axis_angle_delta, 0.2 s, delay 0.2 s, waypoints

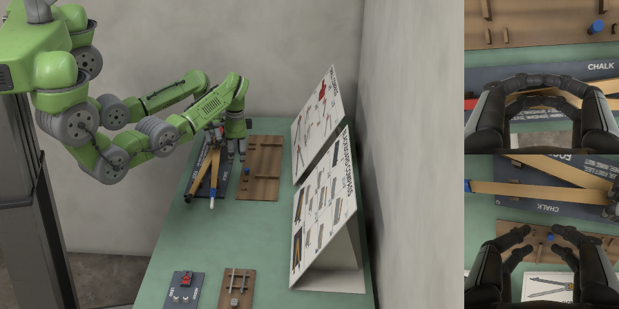R 526 148 93, 0 9 -100, 8 99 9, 30, tips 18 -23 147, 18 23 146, -18 23 146, -18 -23 146. L 504 305 45, 29 -12 -95, -36 -93 0, 0, tips 18 8 131, 18 -5 130, -18 -6 129, -18 7 129. Base. Camera 292 -1435 1035, 12 85 -51, 99 -16 -4

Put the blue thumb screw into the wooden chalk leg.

right position: 2.2 2.3 -3.5; rotation: -0.27 -0.06 0.96 18.8; gripper: 3.0; thumb: 0.0 0.0 0.0; index: 0.0 0.0 0.0; middle: 0.0 0.0 0.0; ring: 0.0 -0.1 0.0
left position: 0.0 0.0 -0.2; rotation: 0.28 -0.55 -0.79 0.7; gripper: 0.1; thumb: 0.0 -0.2 -0.1; index: 0.0 0.3 -0.1; middle: 0.0 0.1 0.0; ring: 0.0 -0.2 0.0
base: 0.0 0.0 0.0
